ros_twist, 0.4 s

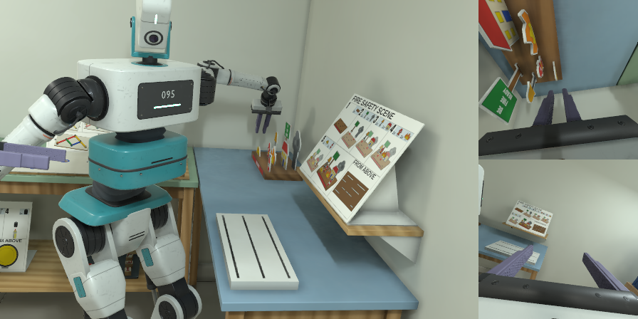R 276 -421 344, 70 71 -7, 71 -68 21, 128. L -108 838 148, -36 34 -87, -69 -73 0, 22. Base. Camera 1070 -884 639, -57 77 -29, 78 62 9

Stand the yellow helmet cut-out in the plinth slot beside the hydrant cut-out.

right_twist: {linear: {x: 0.000, y: 0.000, z: 0.000}, angular: {x: 0.00, y: 0.00, z: 0.00}}
right_gripper: {position: 0.128}
left_twist: {linear: {x: 0.039, y: -0.155, z: 0.126}, angular: {x: -0.02, y: 0.01, z: -0.01}}
left_gripper: {position: 0.080}
cmd_vel: {linear: {x: 0.000, y: 0.000}, angular: {z: 0.000}}
